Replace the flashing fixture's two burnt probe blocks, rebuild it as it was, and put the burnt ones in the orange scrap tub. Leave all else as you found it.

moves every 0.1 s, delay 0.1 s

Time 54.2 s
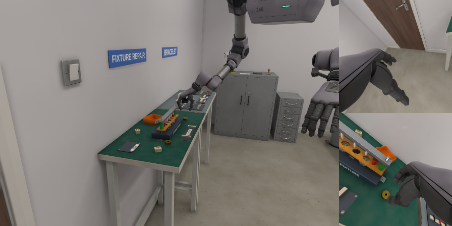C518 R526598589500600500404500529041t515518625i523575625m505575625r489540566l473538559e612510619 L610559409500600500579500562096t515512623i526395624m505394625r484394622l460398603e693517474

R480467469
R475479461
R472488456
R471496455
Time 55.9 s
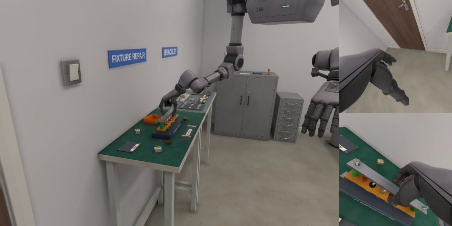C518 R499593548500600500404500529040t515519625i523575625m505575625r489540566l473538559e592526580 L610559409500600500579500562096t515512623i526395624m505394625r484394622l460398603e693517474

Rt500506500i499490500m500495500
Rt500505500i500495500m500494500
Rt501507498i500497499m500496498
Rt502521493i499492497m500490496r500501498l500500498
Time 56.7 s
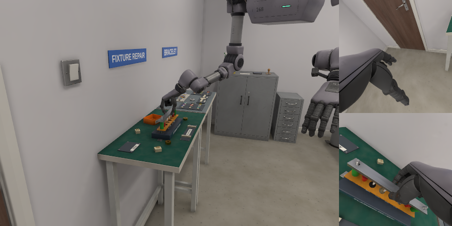C518 R499592549500600500404500529020t515530624i522565625m505565625r489540563l473538557e592526581 L610559409500600500579500562096t515512623i526395624m505394625r484394622l460398603e693517474

R499471500l500500498
R501467504500502500500r500500497l500500498
R503472511500505500500
R506481520501510500500r500501497l500501498
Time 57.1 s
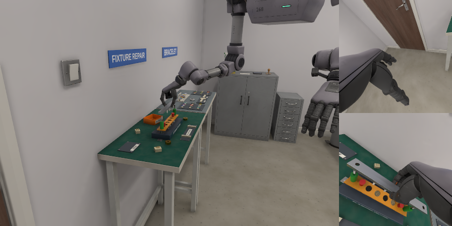C518 R500580550500600500405500532020t514530624i522565625m505565625r489540559l473538554e594526582 L610559409500600500579500562096t515512623i526395624m505394625r484394622l460398603e693517474

R508491529501515500500
R510498535500518500500
R511499538500519500500r500501499l500501498
R510499537500518500500
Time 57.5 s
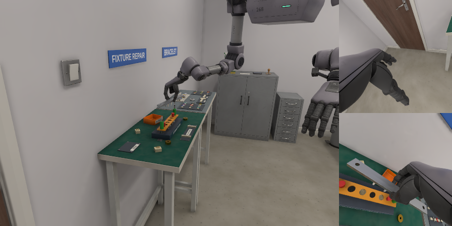C518 R504577563500600500415500553020t514530624i522565625m505565625r488541557l473539553e596524590 L610559409500600500579500562096t515512623i526395624m505394625r484394622l460398603e693517474

R510500538500519500500
R510499538501519499500r500502499l500501499
R511499537501519499500
R511502537500519500500
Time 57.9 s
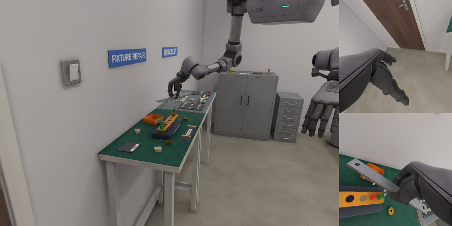C518 R508577580500600500434500575020t514530624i522565625m505565625r488543556l472540551e596521601 L610559409500600500579500562096t515512623i526395624m505394625r484394622l460398603e693517474

R511507537500519500500
R511516538501519500500
R510526537501518500500
R510534535500518499500
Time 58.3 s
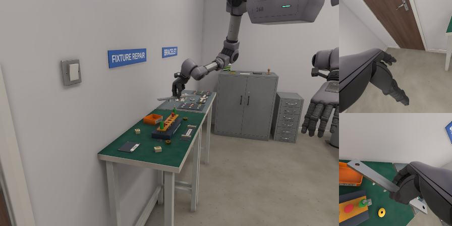C518 R513582596500600500458500591020t514530624i522565625m505565625r488543556l472540550e594517612 L610559409500600500579500562096t515512623i526395624m505394625r484394622l460398603e693517474

R509536530500515500500
R506537521500511500500
R504539511500506500500
R501536503
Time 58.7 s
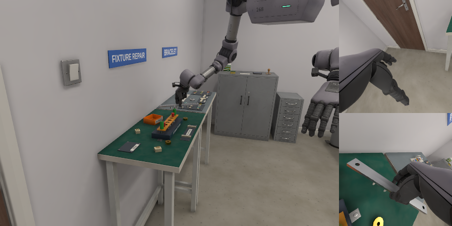C518 R517599608500600500477500597020t514530624i522565625m505565625r488543556l472540550e592516614 L610559409500600500579500562096t515512623i526395624m505394625r484394622l460398603e693517474

R500531500
R500522500t506533486
R500513500
R500505500
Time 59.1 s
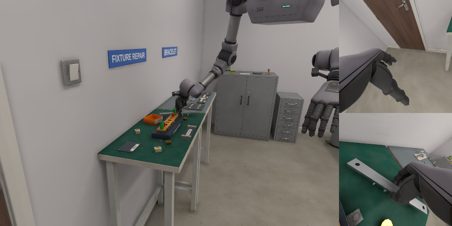C518 R517611608500600500477500597020t515530624i522565625m505565625r488543556l472540550e589520606 L610559409500600500579500562096t515512623i526395624m505394625r484394622l460398603e693517474

hold
hold
R501502500t503524491i499487496m500488495
Rt501507498i500496499m500496499
R501501500t500499500i500501500m500501500
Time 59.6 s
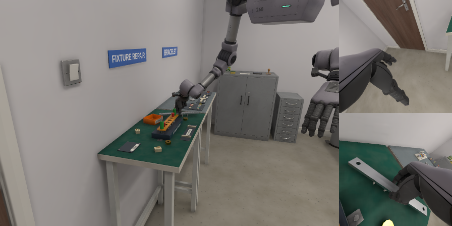C518 R517612608500600500477500597020t515530624i522565625m505564625r488543556l472540550e589520605 L610559409500600500579500562096t515512623i526395624m505394625r484394622l460398603e693517474

hold
Ri500501500m500501500
Rt500500499i500501500m500501500
Rt500498500i500503500m500504500
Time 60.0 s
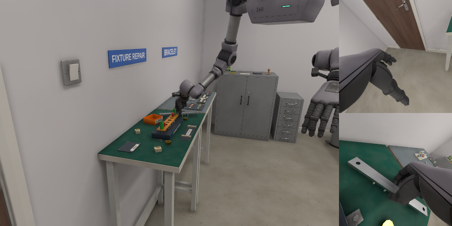C518 R517612608500600500477500597024t515527625i522567625m505566625r488543556l472540550e589520605 L610559409500600500579500562096t515512623i526395624m505394625r484394622l460398603e693517474

Rt500493500i501508500m500508500r500498503l500499503
Rt500491500i501509500m500509500r500497506l501498505
Rt500493500i501505500m500505500r500497506l501498506
Rt500497500r500499506l500499505
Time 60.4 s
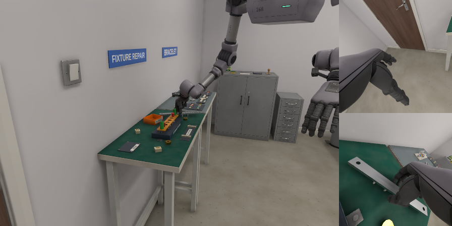C518 R517612608500600500477500597040t515520624i523575625m505575625r488541560l473539554e589520605 L610559409500600500579500562096t515512623i526395624m505394625r484394622l460398603e693517474

Rr500500505l500499504
hold
Rt500501500r500500502
R500499500
hold
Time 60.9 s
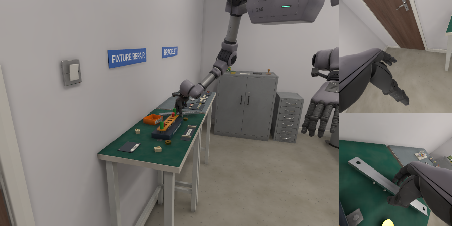C518 R517612608500600500477500597042t515519624i523575625m505575625r489540566l473537559e589520605 L610559409500600500579500562096t515512623i526395624m505394625r484394622l460398603e693517474

R500498500
R500492500
R499485498500498500500
R498475493501493500500
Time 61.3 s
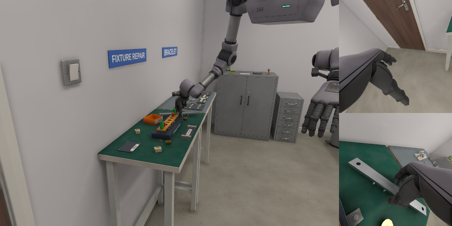C518 R517610608500600500477500597041t515519624i523575625m505575625r489540566l473537559e589520606 L610559409500600500579500562096t515512623i526395624m505394625r484394622l460398603e693517474

R496469485501486500500
R493476475501476500500
R490486466501467501500
R488494457502460501500
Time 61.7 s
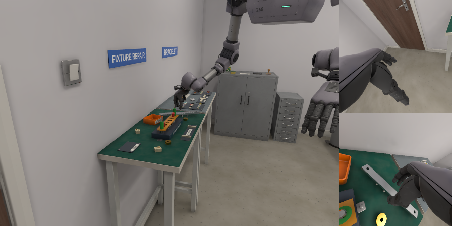C518 R515599602500600501457499590041t515519624i523575625m505575625r489540566l473537559e594518610 L610559410500600500579500562096t515512623i526395624m505394625r484394622l460398603e693517474

R488499455502457502500
R489500459500461502500
R492500468500469502500
R494500479500478501500
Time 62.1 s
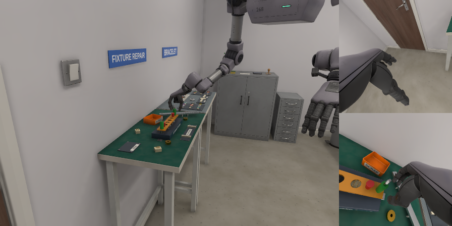C518 R510597583497600503413496550041t515519624i523575625m505575625r489540566l473537559e600519606 L610559409500600500579500562096t515512623i526395624m505394625r484394622l460398603e693517474

R496501487499486501500
R498500494499494501500
hold
hold
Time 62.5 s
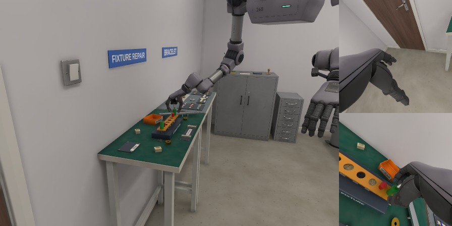C518 R508597577494600502404494529041t515519624i523575625m505575625r489540566l473537559e600519605 L610559410500600500579500562096t515512623i526395624m505394625r484394622l460398603e693517474

hold
Rt500502500i500498500m500498500
Rt500505500i499494500m500494500
Rt500509500i499491500m500491500
Rt500511500i499490500m500489500
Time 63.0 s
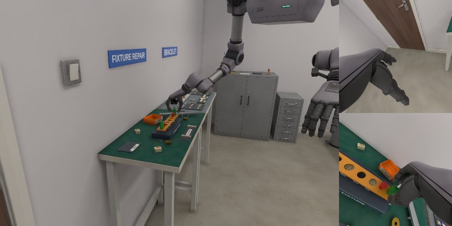C518 R508597577494600502404494529034t515522624i523571625m505571625r489540566l473537559e600519605 L610559409500600500579500562096t515512623i526395624m505394625r484394622l460398603e693517474

Rt500511500i499489500m500489500
Rt500510500i499494500m500495500
Rt500498500i499494500m500495500
Rt500504499i500497499m500497499
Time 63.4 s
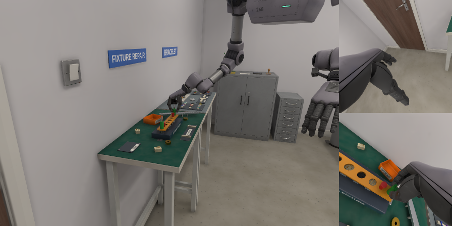C518 R508597577494600502404494529014t515532625i522561626m505561626r489540566l473537559e600519605 L610559409500600500579500562096t515512623i526395624m505394625r484394622l460398603e693517474

Rt501512496i499493498m500493497r500500498l500501498
Rt502522492i499492496m500492495r500500497l500500497
Rt502522492i499491497m500492496
R499496500t502522492i499489496m500490495r500500497l500500498
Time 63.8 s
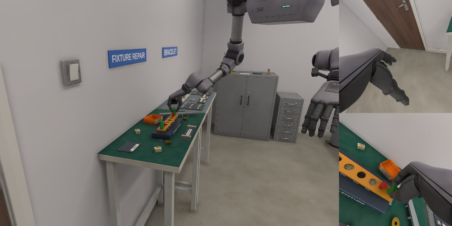C518 R508597577494600502404494529011t515533624i522559625m505559625r489540564l473538557e600519605 L610559409500600500579500562096t515512623i526395624m505394625r484394622l460398603e693517474

R499491500m500489496r500500497l500500498
R500482500l500500498
R500474501r500500497l500500498
R500469501
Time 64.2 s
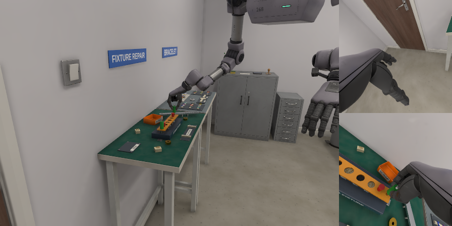C518 R508592577494600502404494529011t515533624i521559625m505559626r489540561l473537554e601519607 L610559409500600500579500562096t515512623i526395624m505394625r484394622l460398603e693517474

R500468500t503521492r500501497l500501498
R501472500500499500500
R505480500500498500500
R513491502500496499500m500489495r500501499l500501499
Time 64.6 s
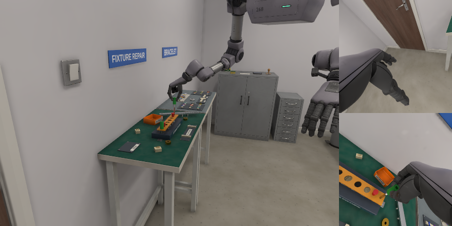C518 R508579577494600502404494528011t515533624i521559625m505559626r488541557l473538552e602516613 L610559409500600500579500562096t515512623i526395624m505394625r484394622l460398603e693517474

R521502503500493499500
R530513505500489500500
R538521506500487500500
R542529507500486500500r500501499l500501499
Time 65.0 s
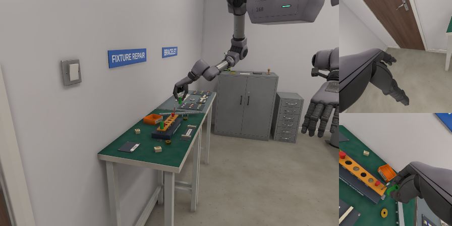C518 R517580578495600501402494518011t515533624i521559625m505559626r488542557l472539552e609512617 L610559409500600500579500562096t515512623i526395624m505394625r484394622l460398603e693517474

R539533506499486500500
R531534504499489500500
R522534503499493500500
R513534502499496500500
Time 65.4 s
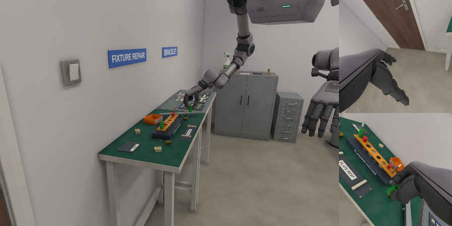C518 R534595580494600500400494498011t515533624i521559625m505559626r488543556l472540551e620507618 L610559410500600500579500562096t515512623i526395624m505394625r484394622l460398603e693517474

R506533501
R501527500500499500500
R500521500
R499513501
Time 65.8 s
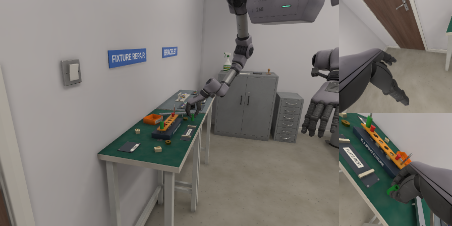C518 R537608581494600500400494495011t515533624i521559625m505559626r488543556l472540551e617510615 L610559409500600500579500562096t515512623i526395624m505394625r484394622l460398603e693517474

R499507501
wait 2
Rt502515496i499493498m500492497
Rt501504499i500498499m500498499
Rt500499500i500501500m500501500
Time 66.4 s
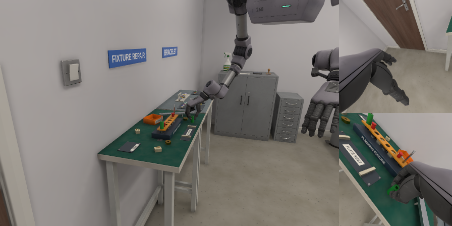C518 R536611581494600500400494495011t515532624i521559625m505559625r488543556l472540551e615511614 L610559409500600500579500562096t515512623i526395624m505394625r484394622l460398603e693517474

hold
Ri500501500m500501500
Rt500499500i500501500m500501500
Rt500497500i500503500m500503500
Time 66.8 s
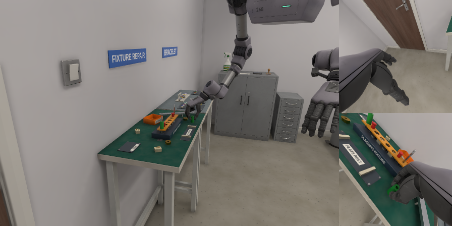C518 R536611581494600500400494495015t515531624i522561625m505561625r488543556l472540551e615512614 L610559409500600500579500562096t515512623i526395624m505394625r484394622l460398603e693517474

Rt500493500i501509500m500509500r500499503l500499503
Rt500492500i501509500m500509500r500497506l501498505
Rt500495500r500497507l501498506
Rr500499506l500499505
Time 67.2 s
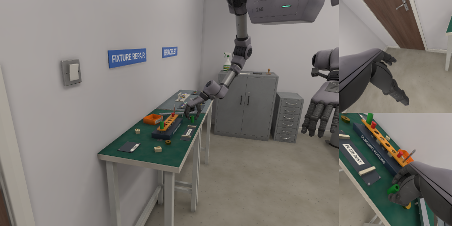C518 R536611581494600500400494495030t515524624i522569625m505569625r488541560l473538554e615512614 L610559409500600500579500562096t515512623i526395624m505394625r484394622l460398603e693517474

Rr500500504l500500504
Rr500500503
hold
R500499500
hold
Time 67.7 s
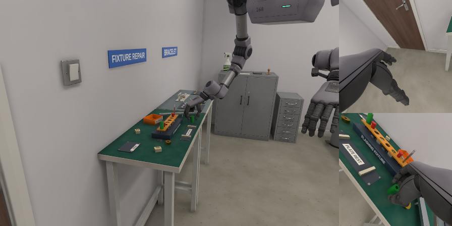C518 R536611581494600500400494495033t515523624i523570625m505571625r489540565l473538559e615512614 L610559409500600500579500562096t515512623i526395624m505394625r484394622l460398603e693517474

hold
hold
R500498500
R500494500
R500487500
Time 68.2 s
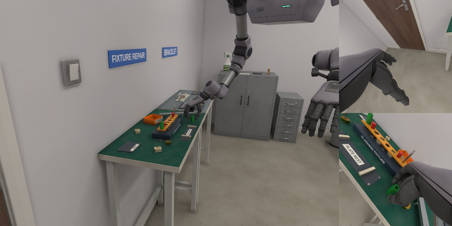C518 R536611581494600500400494495033t515523624i523570625m505571625r489540566l473538559e616511614 L610559409500600500579500562096t515512623i526395624m505394625r484394622l460398603e693517474

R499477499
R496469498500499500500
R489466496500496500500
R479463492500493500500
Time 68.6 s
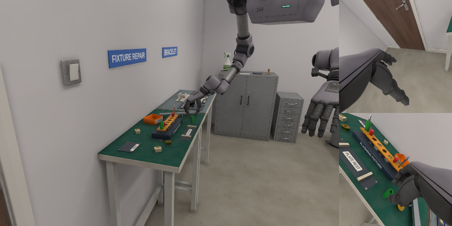C518 R536601581494600500400494494033t515523624i523570625m505571625r489540566l473538559e619508617 L610559409500600500579500562096t515512623i526395624m505394625r484394622l460398603e693517474

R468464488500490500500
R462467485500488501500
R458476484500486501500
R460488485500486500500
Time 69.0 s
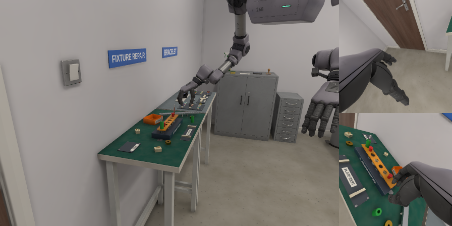C518 R523586576494600498402494480033t515523624i523570625m505571625r489540566l473538559e612507623 L610559409500600500579500562096t515512623i526395624m505394625r484394622l460398603e693517474

R465499487500489500500
R474510490500492501500
R485521494500495501500
R492529497500497500500
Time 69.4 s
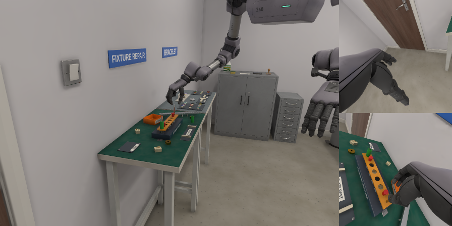C518 R509584571494600497407494465033t515523624i523570625m505571625r489540566l473538559e598511622 L610559409500600500579500562096t515512623i526395624m505394625r484394622l460398603e693517474

R497532498
R500529499
R501522500
R500513501
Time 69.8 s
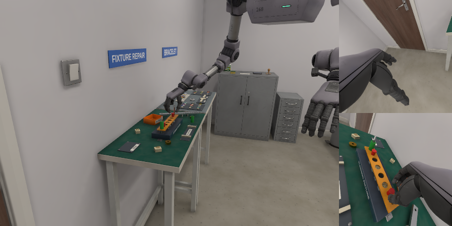C518 R506598569494600497408494461033t515523624i523570625m505571625r489540566l473538559e596516614 L610559409500600500579500562096t515512623i526395624m505394625r484394622l460398603e693517474

R500506501
hold
hold
Rm500499500
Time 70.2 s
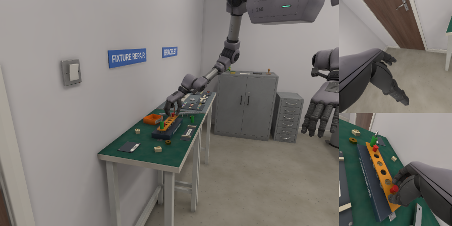C518 R506601569494600497408493461033t515523624i523570625m505571625r489540566l473538559e595517612 L610559409500600500579500562096t515512623i526395624m505394625r484394622l460398603e693517474

Rt500504500i500496500m500496500
Rt500505500i500495500m500495500
Ri500495500m500495500
Rt500504500i500495500m500494500
Rt500504500i500495500m500495500
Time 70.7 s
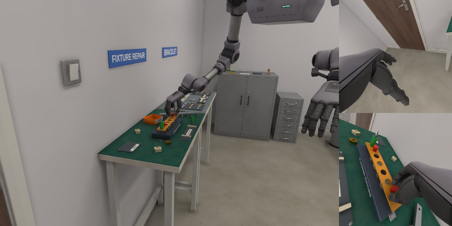C518 R506601569494600497408493461023t515527624i522565625m505565626r489540566l473538559e595517612 L610559409500600500579500562096t515512623i526395624m505394625r484394622l460398603e693517474

Rt500504500i500495500m500494500
Rt500504500i500495500m500494500
Rt500504500i500495500m500494500
Rt500504500i499495500m500494500
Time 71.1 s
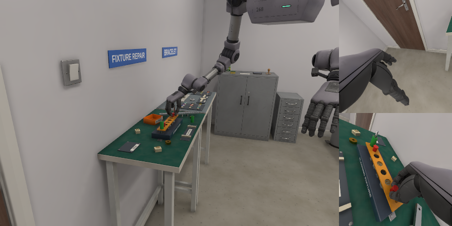C518 R506601569494600497408493461011t515532624i522559626m505558626r489540566l473538559e595517612 L610559409500600500579500562096t515512623i526395624m505394625r484394622l460398603e693517474

Rt500501500i500498500m500498499
Rt501512496i500494497m500494496r500500498l500500499
Rt502523491i499489495m500489493r500500497l500500497
Rt503528488i499486494m500486492
Rt503526489r500500497
R500497500i499486494m500486493r500500497l500500498
